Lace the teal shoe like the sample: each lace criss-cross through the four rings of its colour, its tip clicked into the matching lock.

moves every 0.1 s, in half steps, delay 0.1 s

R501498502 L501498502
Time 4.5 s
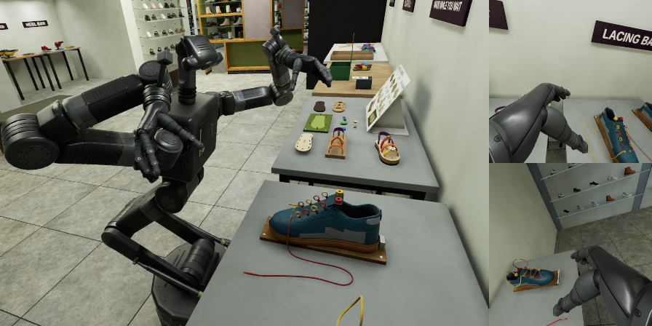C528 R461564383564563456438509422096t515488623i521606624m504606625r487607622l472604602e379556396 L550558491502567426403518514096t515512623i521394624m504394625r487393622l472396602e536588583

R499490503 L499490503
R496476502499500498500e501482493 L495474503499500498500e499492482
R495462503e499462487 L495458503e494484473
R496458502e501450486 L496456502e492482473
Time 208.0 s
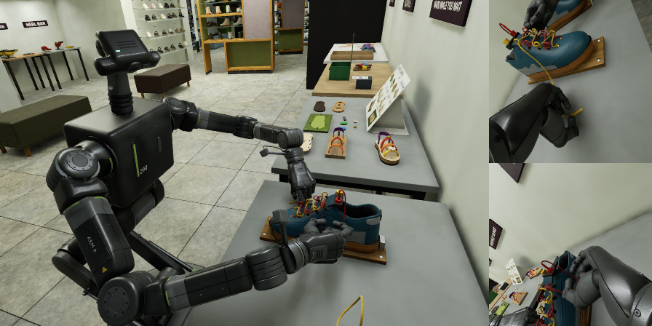C528 R544616388533518593594500467004t517533606i518561608m507543574r490541566l478539560e430630353 L536650454500600500478500597006t517468606i518438608m506457574r490459564l479461558e493613544

L497496499
Lr500501501
Lr500501501
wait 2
L498506501502506499500
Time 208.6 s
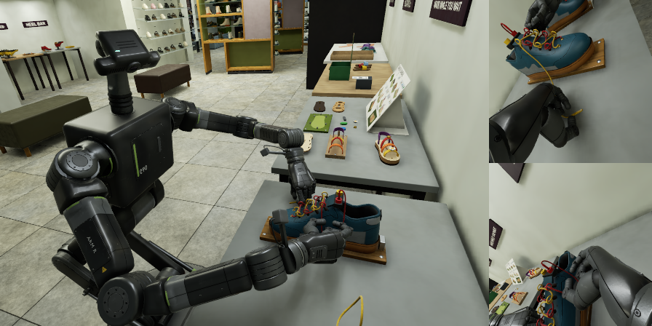C528 R544616388533518593594500467004t517533606i518561608m507543574r490541566l478539560e430630353 L536650454500600499477501597006t517468606i518438608m506456574r490459566l479461560e493613544

L497512504503510501500
L497510504
L499504503500504500500
L498500501
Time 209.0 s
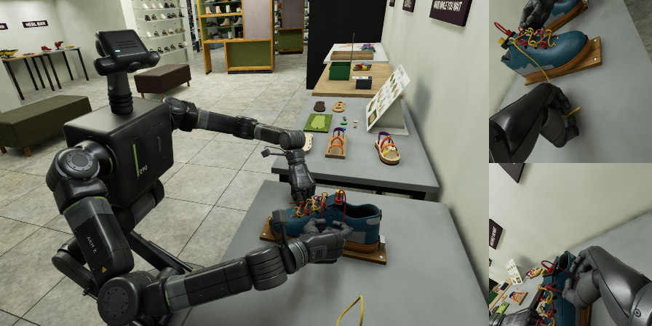C528 R544616388533518593594500467004t517533606i518561608m507543574r490541566l478539560e430630353 L536651455500600500481499598006t517468606i518438608m506456574r490459566l479461560e493613544

hold
hold
Lt500495500i500504501
hold
Li500505500
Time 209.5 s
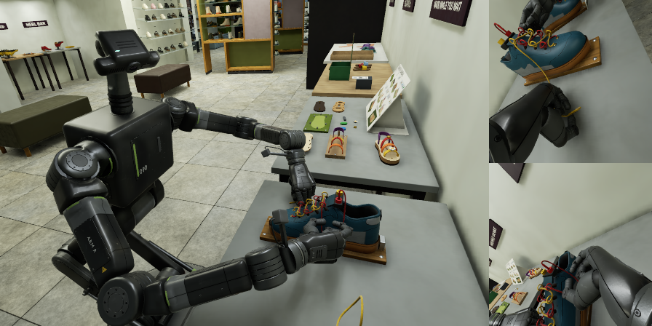C528 R544616388533518593594500467004t517533606i518561608m507543574r490541566l478539560e430630353 L536651455500600500482500598001t517465606i518440608m506456574r490459566l479461560e493613544

Li500505500
Li500505500
Lt500499500i500505500
Lt500498500i500504500
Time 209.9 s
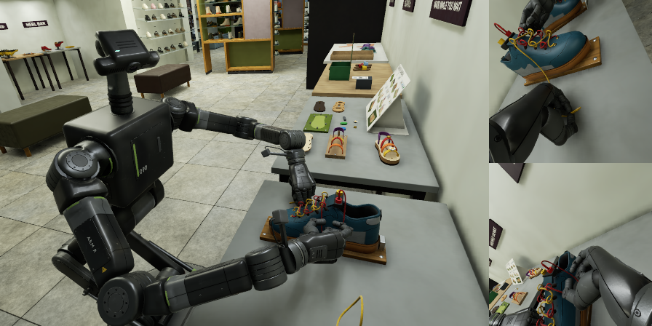C528 R544616388533518593594500467004t517533606i518561608m507543574r490541566l478539560e430630353 L536651455500600500482500598000t517463606i519446608m506456574r490459566l479461560e493613544

Lt500497500i500503500
Lt500501500i500500501
L498500501t500498498i500502499
Lt501496497i501504497m500500497r500500497l501500498
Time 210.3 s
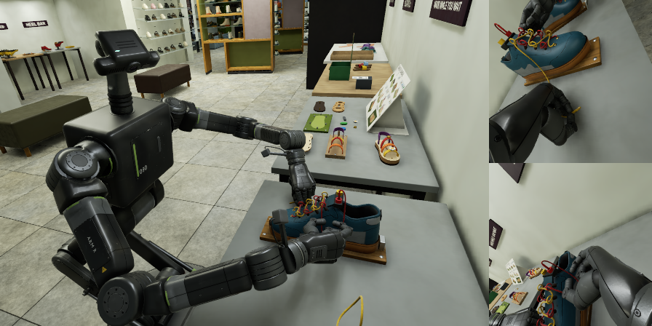C528 R544616388533518593594500467004t517533606i518561608m507543574r490541566l478539560e430630353 L536651455500600500482500598000t517462606i519447608m506456574r490459566l479461560e493613544

Lt501494497i501505497
L498498501m500500497r500500497l501500497
Li501506497m500500497r500500497l501500497
Lm500500497
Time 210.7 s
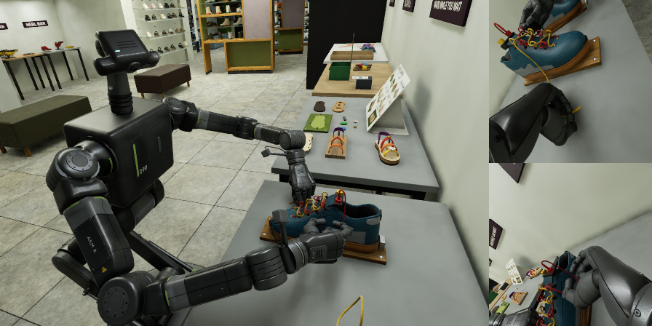C528 R544616388533518593594500467004t517533606i518561608m507543574r490541566l478539560e430630353 L536651455500600500482500598000t518461606i519447607m507456570r490460562l479461556e493613544

Lm500500497r500500497l500500498
Lm500500497r500500497l500500498
L498496501t501493496i502507496m500500497l500500498
L500486500t501490494i502510494m500500497r500499498l500499498
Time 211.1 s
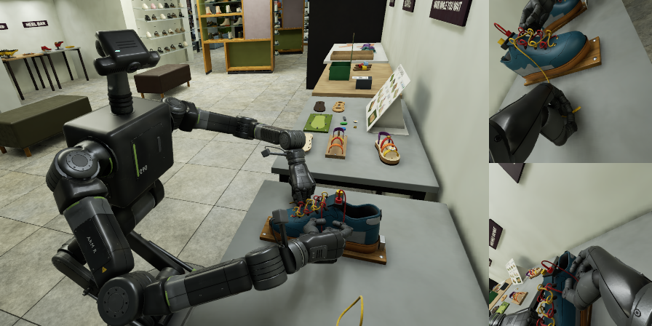C528 R544616388533518593594500467004t517533606i518561608m507543574r490541566l478539560e430630353 L536651455500600500482500598000t518461606i520448608m507456566r491460559l479461554e493613544

L503472496500502496500m500500497r499499498
L510454490497506486500t501490495m500499498l500499499
L521440484495510475500r499499499l500499499
L533424477492514465500
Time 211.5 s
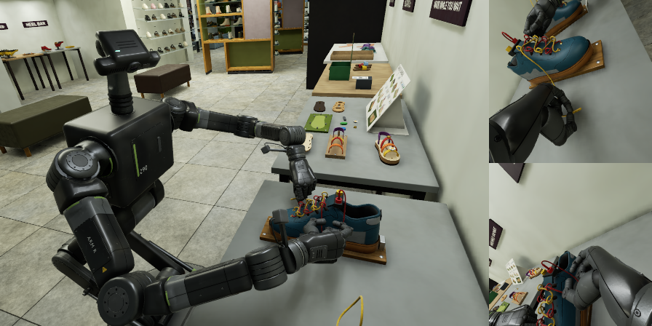C528 R544616388533518593594500467004t517533606i518561608m507543574r490541566l478539560e430630353 L539644453508600499485503599000t517461606i520448608m507455563r490459557l478460552e494611543

L542412472489518456500
L544406469487520452500t502489494i502510493m500500499r500499499l500499499
L546404468488522449500
L546406468487522448500
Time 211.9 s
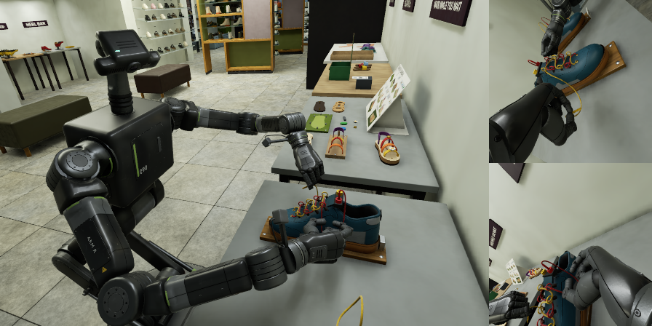C528 R544616388533518593594500467004t517533606i518561608m507543574r490541566l478539560e430630353 L549627447537592489501512599000t517461606i519448608m507455563r490458556l478458551e497607541

L543414467487522448500
L533426466487522448500
L524438461488522449500
L514454460488520449500e501506493
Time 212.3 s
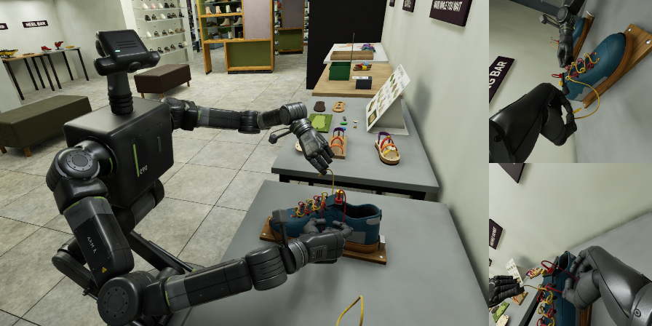C528 R544616388533518593594500467004t517533606i518561608m507543574r490541566l478539560e430630353 L558610438565570472523516596000t517461606i519448608m507455562r490458556l478458551e498606538

L509464458487520448500
L505470459487522448500
L505470459487522448500
L506470458487522448500
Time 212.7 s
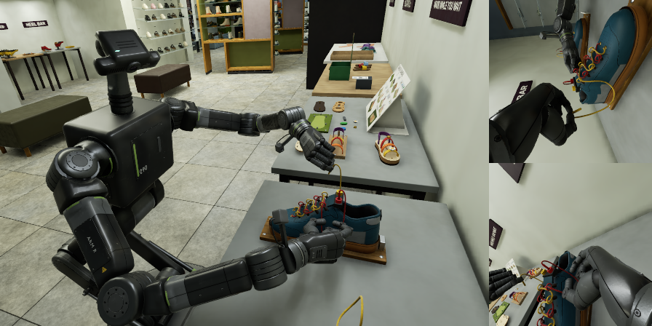C528 R544616388533518593594500467004t517533606i518561608m507543574r490541566l478539560e430630353 L560604431579545459539514591000t517461606i519448608m507455562r490458556l478458551e498608536

L506472458488520449500
L505476456489518456500
L502478453490516462500
L493486449493512472500
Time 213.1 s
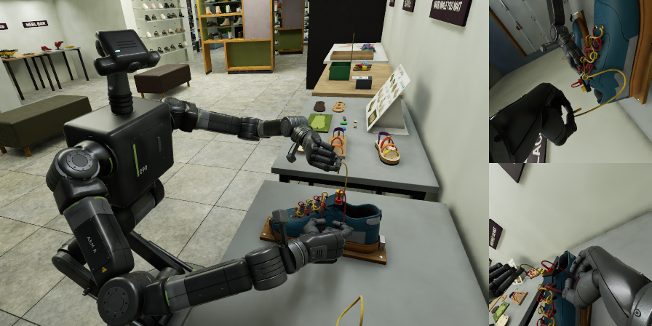C528 R544616388533518593594500467004t517533606i518561608m507543574r490541566l478539560e430630353 L561598421582517446554506584000t517461606i519448608m507455562r490458556l478458551e498612531

L484494447498508483500
L481502449500504491500
L482504455
L485508465
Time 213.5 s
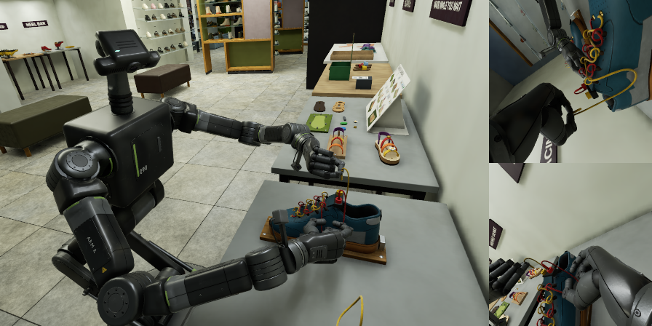C528 R544616388533518593594500467004t517533606i518561608m507543574r490541566l478539560e430630353 L558598411582510443557503582000t517461606i519448608m507455562r490458556l478458551e499613524

L488510475
L493506488
hold
hold
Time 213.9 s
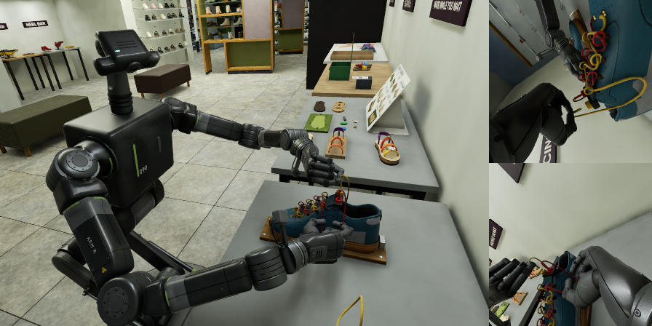C528 R544616388533518593594500467004t517533606i518561608m507543574r490541566l478539560e430630353 L557599408582510443557503582000t517461606i519448608m507455562r490458556l478458551e499614522

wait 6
R497496504
hold
hold
hold
